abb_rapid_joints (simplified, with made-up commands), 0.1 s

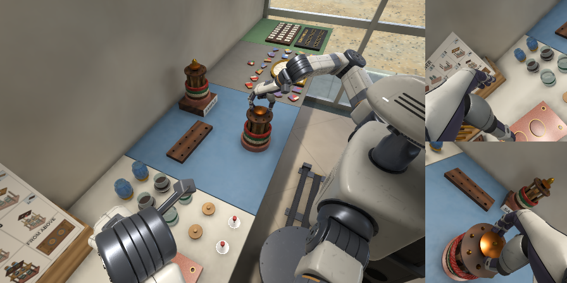R joints 100 61 -76 129 78 -84 58, 463 -188 202, 0 1 -100, 98 20 0, 47, tips 16 15 124, 24 77 125, 6 77 125, -10 43 56, -22 42 51. L joints 8 93 36 106 95 -96 18, 411 471 329, 0 0 -100, -100 0 0, 96, tips 15 12 123, 21 -106 124, 4 -106 125, -13 -107 122, -28 -104 102. Torso joints 574. Base. Camera 181 495 792, 42 -53 -74, -80 -60 -3
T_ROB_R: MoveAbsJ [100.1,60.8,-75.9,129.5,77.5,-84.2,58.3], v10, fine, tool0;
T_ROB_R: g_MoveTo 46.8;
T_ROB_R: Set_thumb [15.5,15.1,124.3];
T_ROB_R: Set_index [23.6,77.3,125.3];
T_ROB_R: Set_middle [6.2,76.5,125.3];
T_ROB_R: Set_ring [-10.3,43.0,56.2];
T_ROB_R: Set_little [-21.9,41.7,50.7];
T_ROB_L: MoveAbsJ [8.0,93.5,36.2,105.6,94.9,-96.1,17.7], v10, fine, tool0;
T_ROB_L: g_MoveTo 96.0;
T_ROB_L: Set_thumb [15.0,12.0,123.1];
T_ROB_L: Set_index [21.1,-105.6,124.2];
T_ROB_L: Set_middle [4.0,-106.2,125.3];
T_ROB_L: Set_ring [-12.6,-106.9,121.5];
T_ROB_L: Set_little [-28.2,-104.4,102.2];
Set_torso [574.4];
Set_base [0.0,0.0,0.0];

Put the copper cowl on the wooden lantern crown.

T_ROB_R: MoveAbsJ [100.6,60.6,-75.5,129.1,78.2,-84.7,58.1], v20, fine, tool0;
T_ROB_R: g_MoveTo 48.2;
T_ROB_R: Set_thumb [15.5,13.1,124.3];
T_ROB_R: Set_index [23.6,79.3,125.3];
T_ROB_R: Set_middle [6.2,78.5,125.3];
T_ROB_R: Set_ring [-10.4,43.3,56.1];
T_ROB_R: Set_little [-21.5,41.7,50.7];
Set_base [0.0,0.2,0.0];
